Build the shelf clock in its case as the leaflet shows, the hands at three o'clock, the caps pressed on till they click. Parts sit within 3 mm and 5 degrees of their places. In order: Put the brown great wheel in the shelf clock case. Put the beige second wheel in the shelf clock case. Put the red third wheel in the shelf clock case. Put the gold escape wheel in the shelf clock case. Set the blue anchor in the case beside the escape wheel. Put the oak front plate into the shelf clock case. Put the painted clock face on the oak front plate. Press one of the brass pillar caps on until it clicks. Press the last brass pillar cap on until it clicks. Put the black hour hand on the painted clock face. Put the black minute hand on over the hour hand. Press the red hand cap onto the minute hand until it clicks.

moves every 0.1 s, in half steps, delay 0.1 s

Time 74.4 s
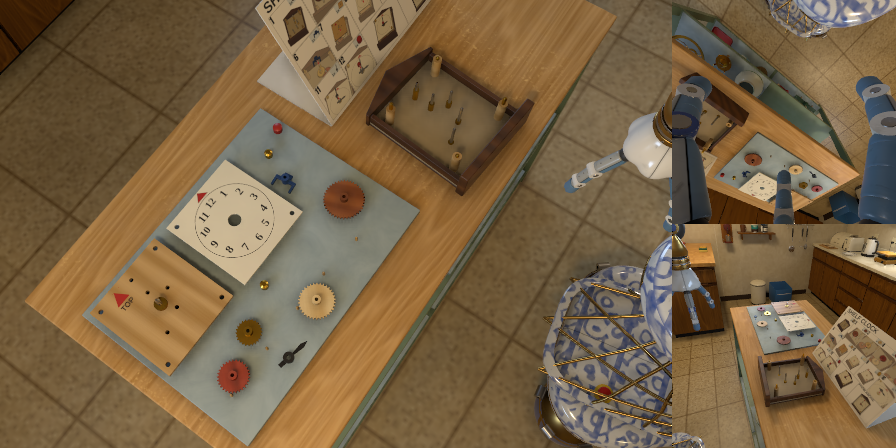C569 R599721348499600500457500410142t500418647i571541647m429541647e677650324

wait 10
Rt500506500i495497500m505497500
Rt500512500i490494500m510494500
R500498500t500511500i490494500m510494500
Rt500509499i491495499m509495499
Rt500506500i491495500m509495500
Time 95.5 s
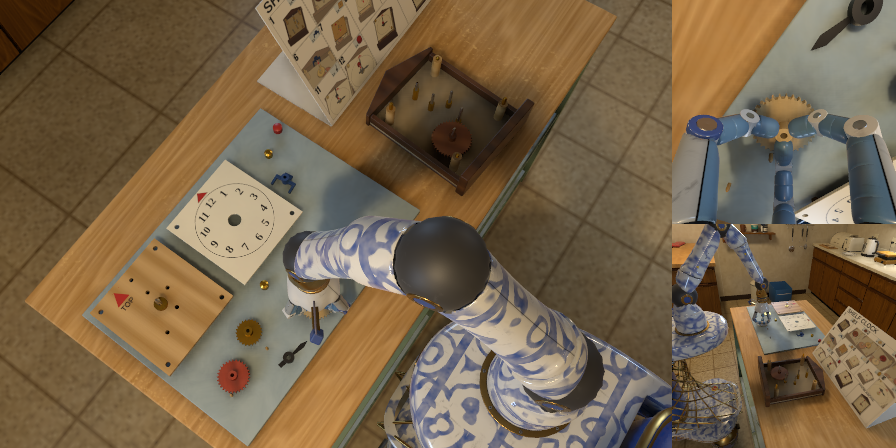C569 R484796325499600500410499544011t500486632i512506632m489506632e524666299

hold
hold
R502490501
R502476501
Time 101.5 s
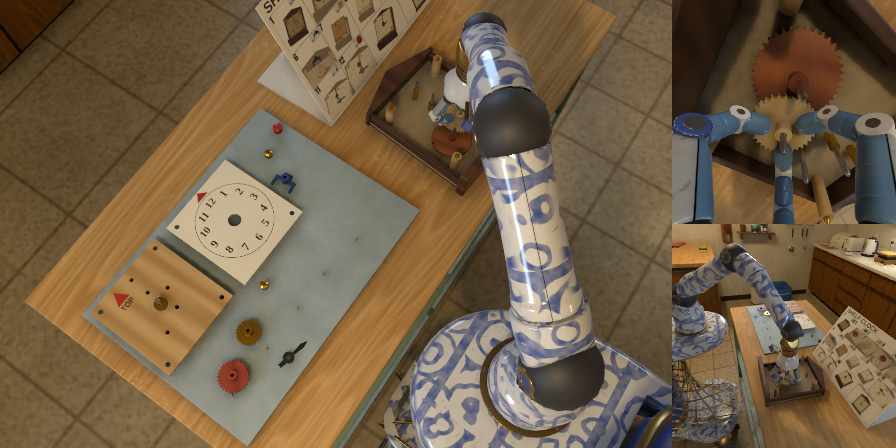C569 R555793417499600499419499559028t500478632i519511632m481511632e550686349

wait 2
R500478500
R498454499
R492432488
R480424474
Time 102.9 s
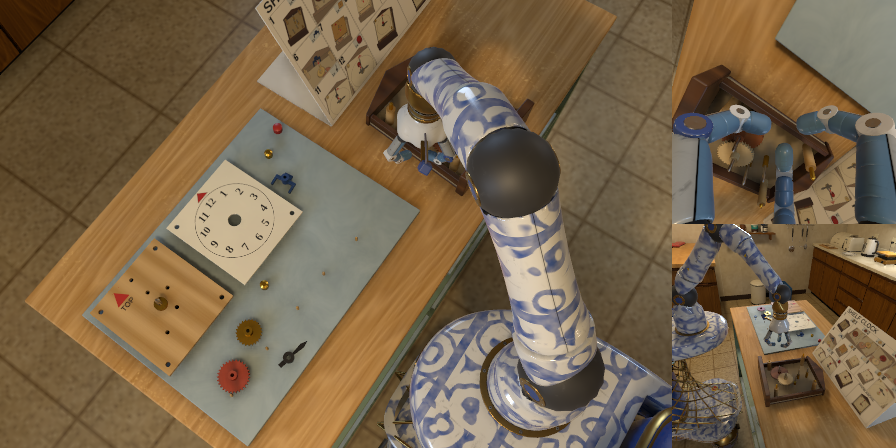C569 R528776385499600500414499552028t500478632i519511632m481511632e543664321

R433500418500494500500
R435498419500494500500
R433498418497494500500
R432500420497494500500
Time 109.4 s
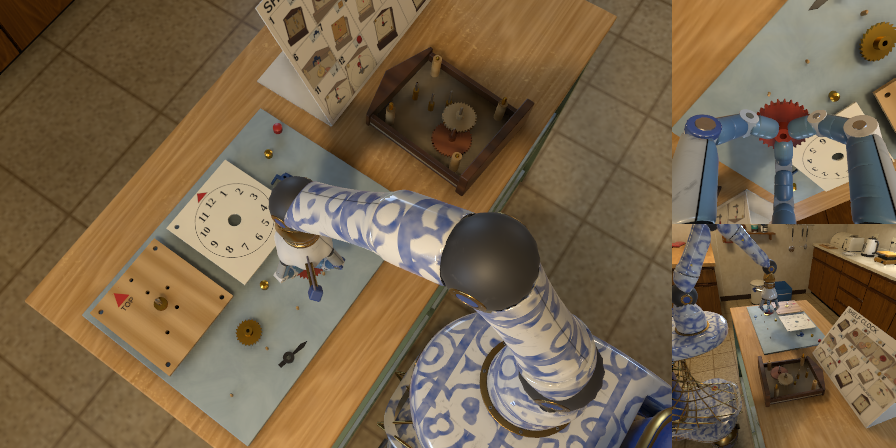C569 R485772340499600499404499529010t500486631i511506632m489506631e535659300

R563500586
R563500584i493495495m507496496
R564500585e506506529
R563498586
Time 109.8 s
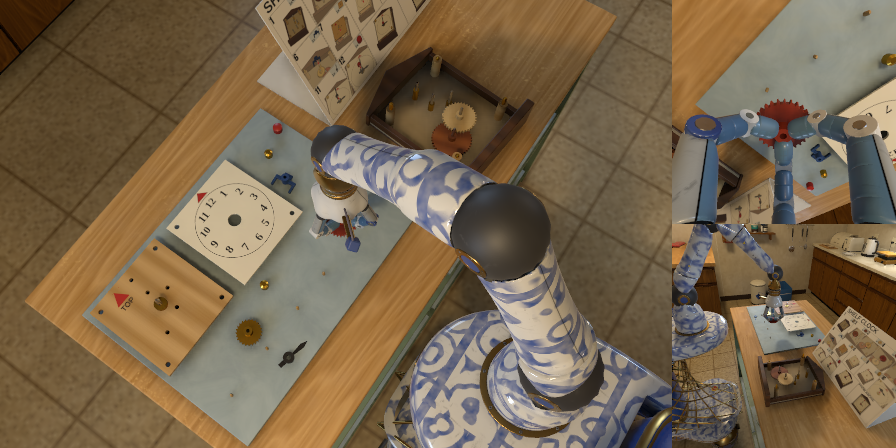C569 R499772359499600499404499529010t500486631i511506632m489506632e538660307

R561498585
R563500586
R564502585
R564500585
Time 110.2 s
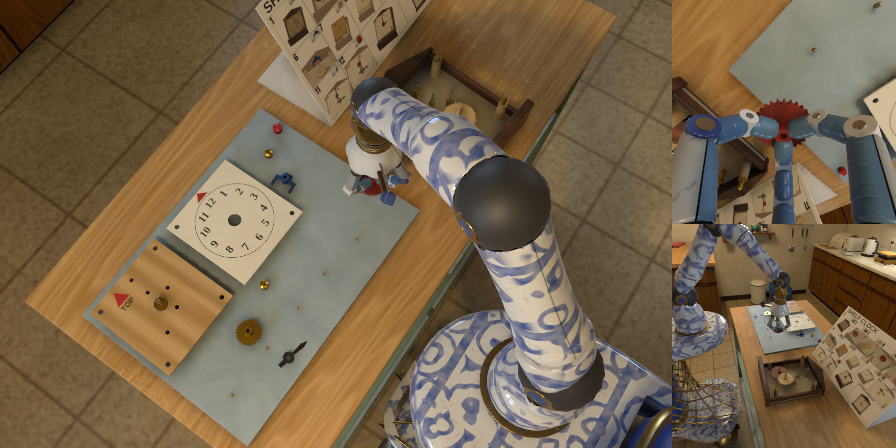C569 R514772378499600499404500529010t500486631i511506632m489506632e540663317

R563500586
R563500586500500500500
R563500586
R564500585
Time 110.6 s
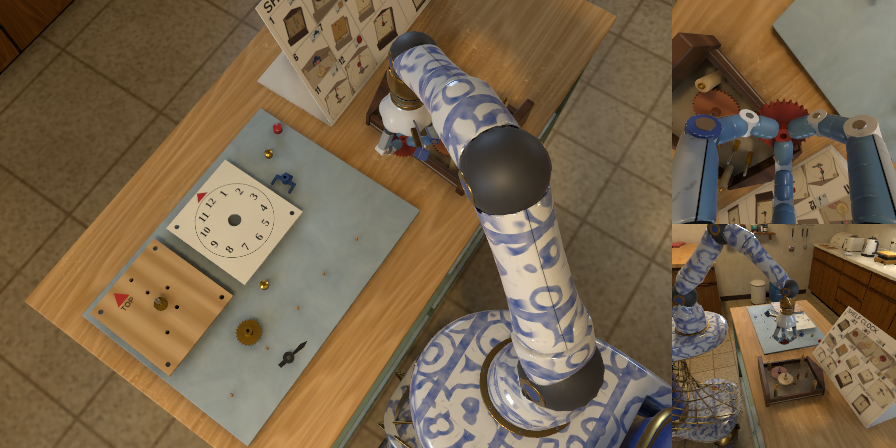C569 R528772397500600498404500529010t500486631i511506632m489506632e543669329

R564500585
R563500586
R561502585
R560512581
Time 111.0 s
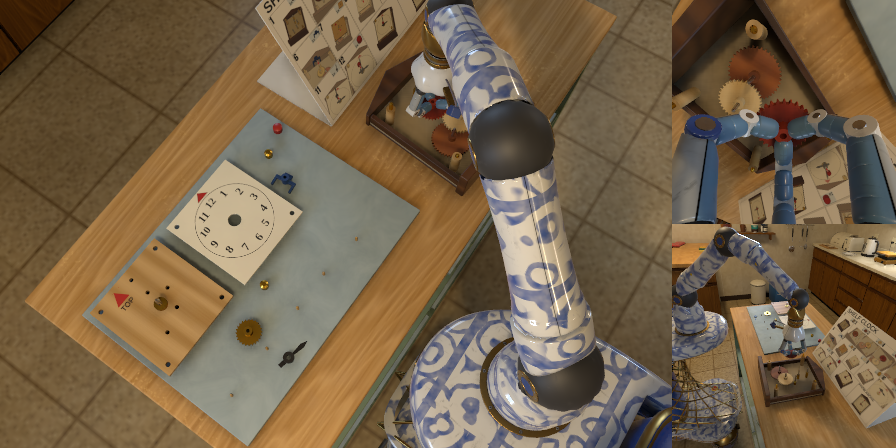C569 R542772415500600498404500529010t500486631i511506632m489506632e548678342

R555524571
R536532547
R517532523502502501500
R503520508
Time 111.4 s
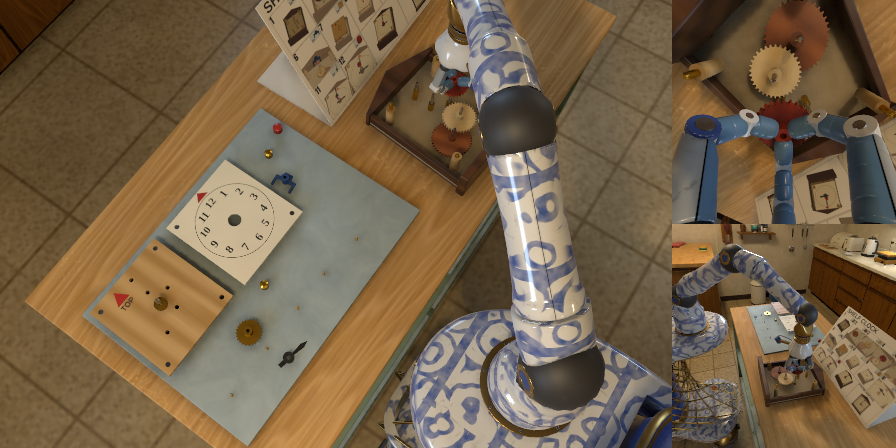C569 R551778426500600498404500529010t500486631i511506632m489506632e552687351

hold
hold
hold
hold
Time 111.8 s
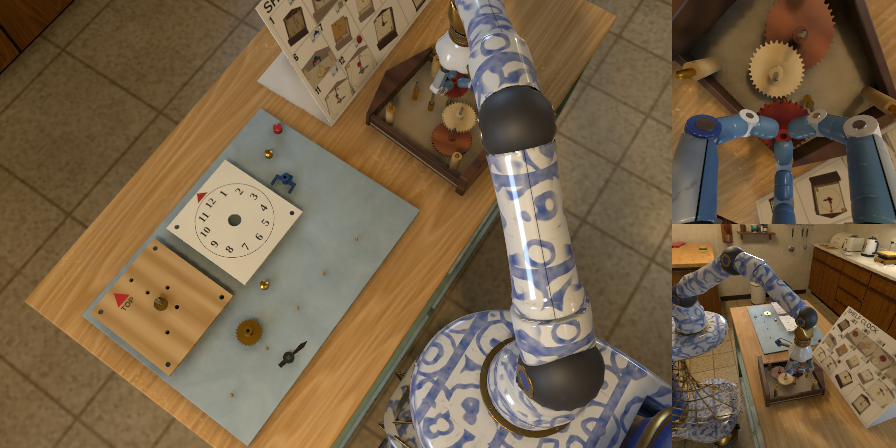C569 R551779426500600499405500530010t500486631i511506632m489506632e552688351

hold
R500508500
R501514498
R501516498502500501500
R498516499
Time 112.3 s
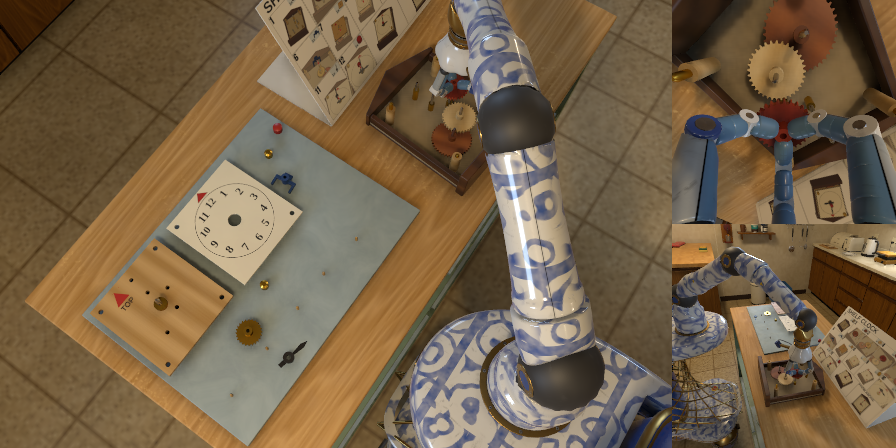C569 R551782426499600499405499530010t500486631i511506632m489506632e552688351

R498520499e492510503
R500528500
R500534500
R501532498
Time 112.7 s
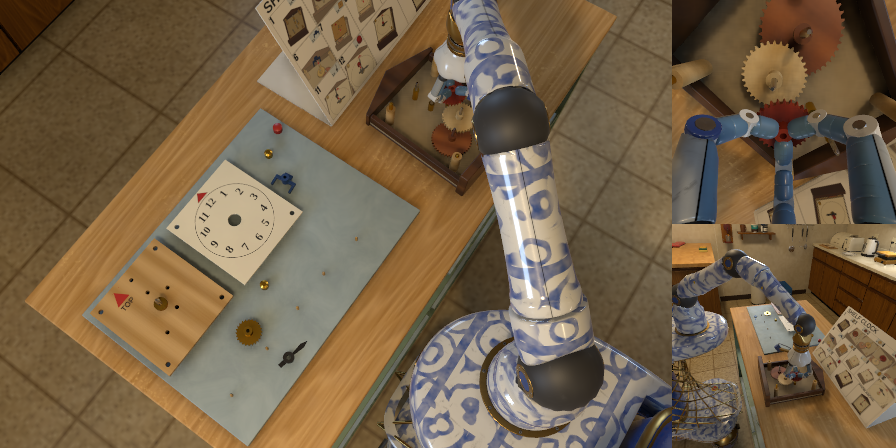C569 R551788426499600500404499530010t500486631i511506632m489506632e551691353

R501526498
R500518500
R500510500
hold
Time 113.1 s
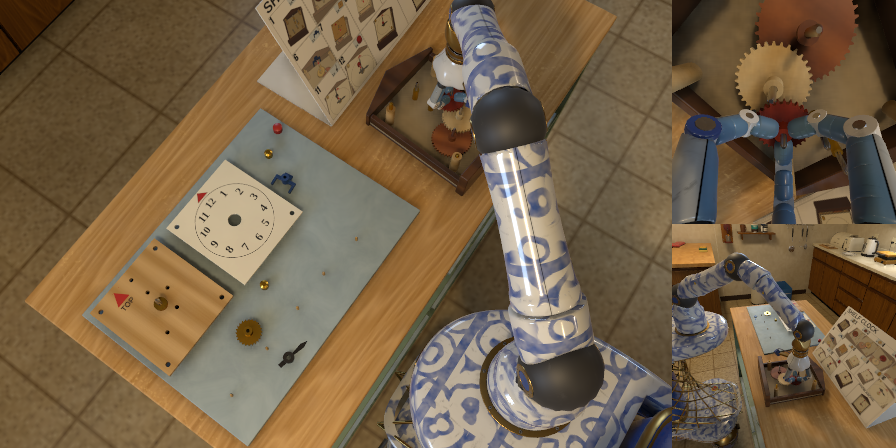C569 R551792426499600500405499530010t500486631i511506632m489506632e551693354

hold
Rt500503499i496497498m503497498
Rt500501500i499500500m501500500
Rt500499500i501500500m499501500
Rt500498500i501501500m499501500
Rt500497500i502501500m498501500
Rt500497500i502501500m498501500
Rt500495500i506503500m494504500
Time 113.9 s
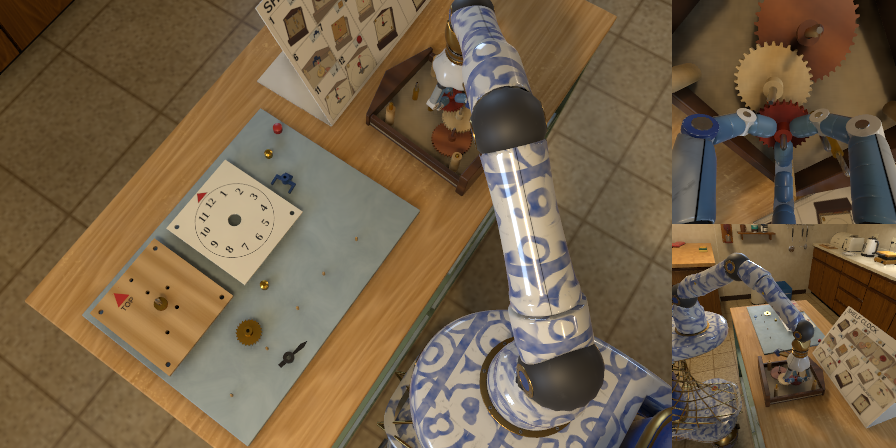C569 R551792426499600500405499530016t500482632i514508632m487507632e551693354

Ri505503500
hold
hold
Rt500499501
hold
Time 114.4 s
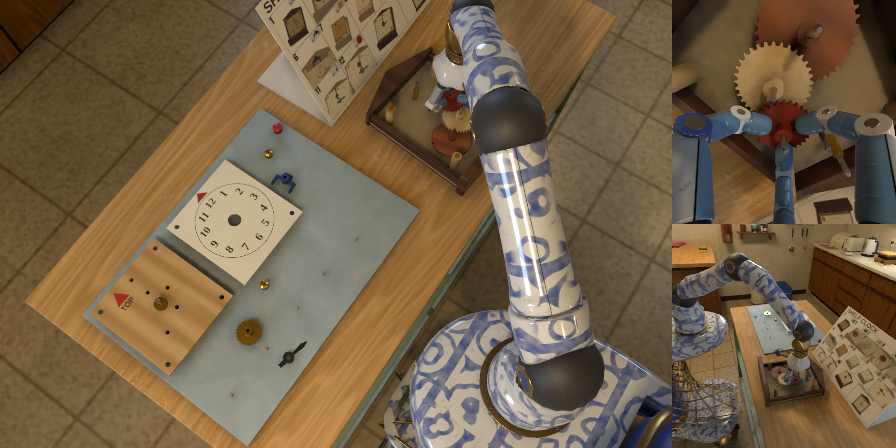C569 R551792426499600500405499530028t500478633i519510632m481511632e551693354

hold
R500478500
R498454499
R489436488
R477432472
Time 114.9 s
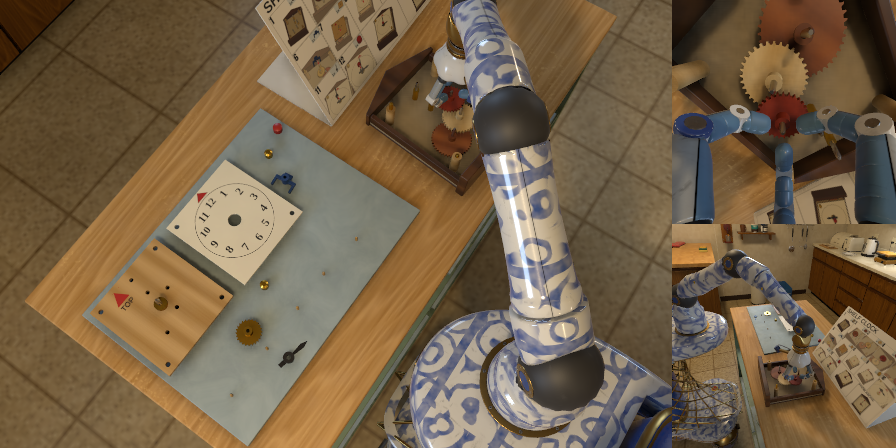C569 R550783425499600500405499530028t500478633i519511632m481511632e551688351

R458448448
R441472428
R435488419498500499500
R433496418
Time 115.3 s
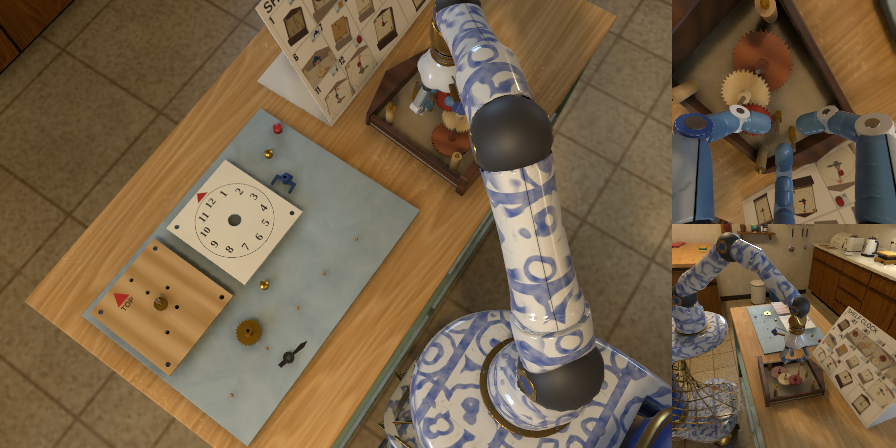C569 R538776411499600500405499530028t500478633i519511632m481511632e546676339

R433500418
R435500419
R436500418e472474447
R433500418498500499500e474476448
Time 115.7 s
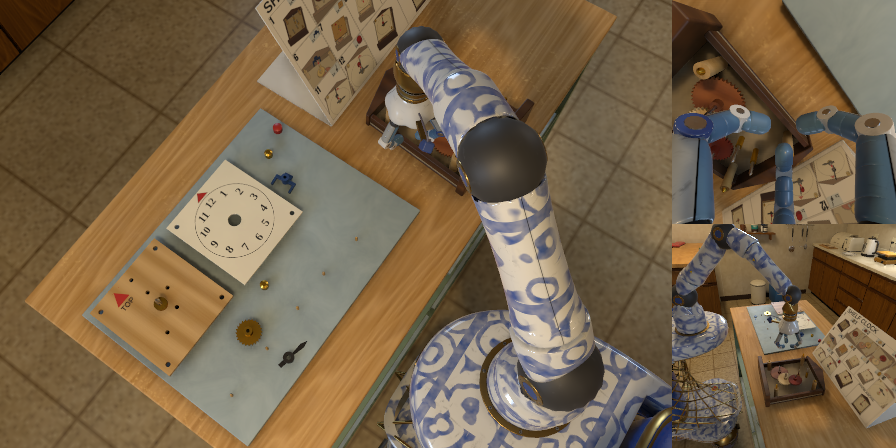C569 R524776394499600500405499530028t500478633i519511632m481511632e541669327

R433498418e481478452
R435498419e483482453
R435500419
R435500419500502500500
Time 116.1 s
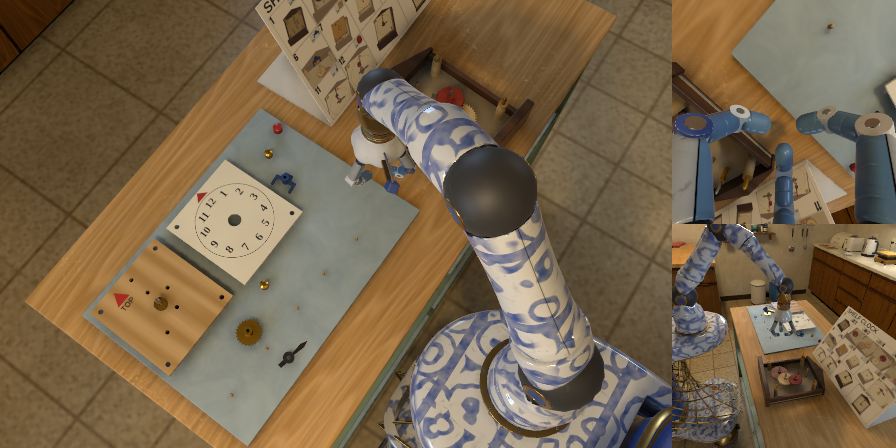C569 R508776376499600500405499530028t500478633i519511632m481511632e537665317

R435500419
R435500419
R434500421
R435500419
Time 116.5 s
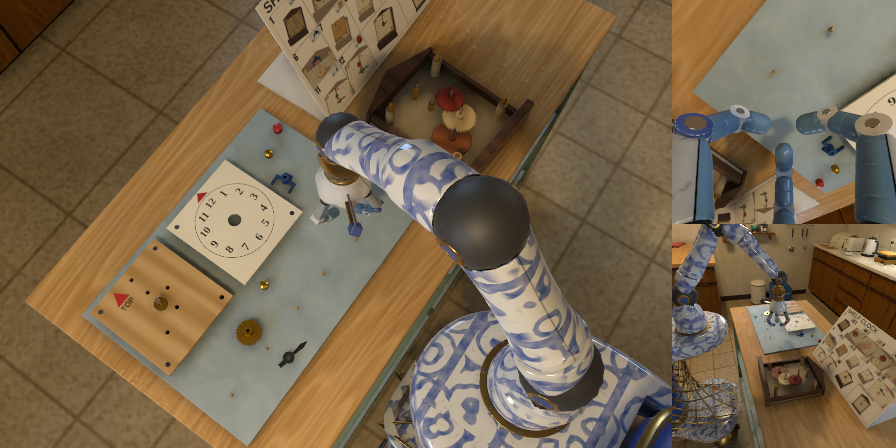C569 R494776358499600501405499531028t500478633i519511632m481511632e533663307

R435500419
R435498419
R435500419
R436500421
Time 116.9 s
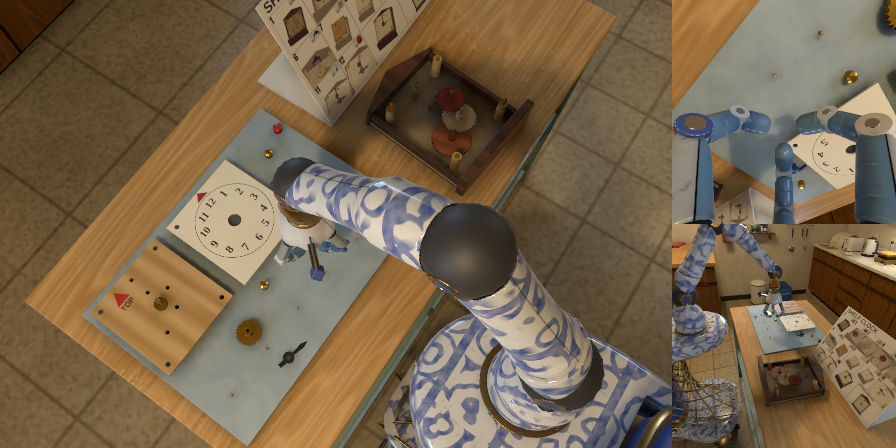C569 R479776341499600500405499531028t500478633i519511632m481511632e529663300

R435500419500502500500
R434502421
R435508422
R438516422e462522464
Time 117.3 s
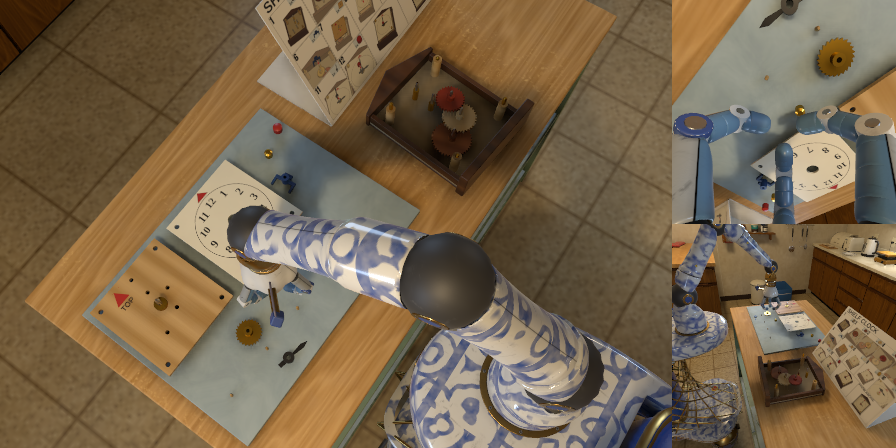C569 R464777323500600501405500532028t500478633i519511632m481511632e522666293

R444534430
R454548444
R472548468
R491540486
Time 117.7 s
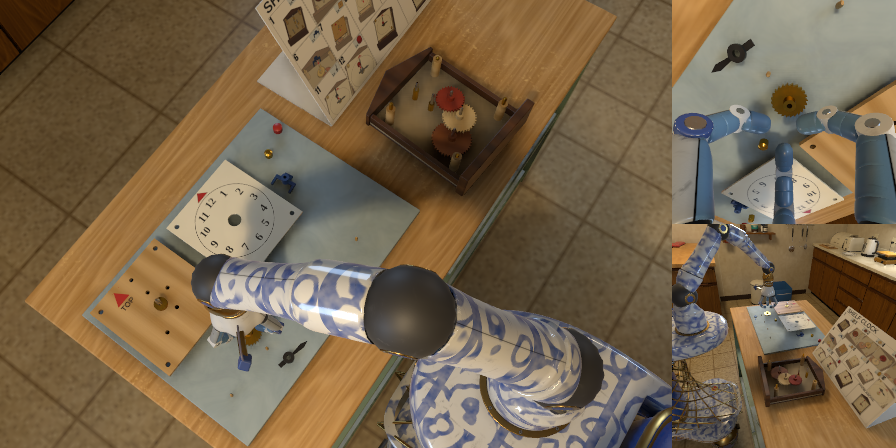C569 R454786311500600500405500532028t500478633i519511632m481511632e513672288

R498522496
R500506500
R502500501
hold
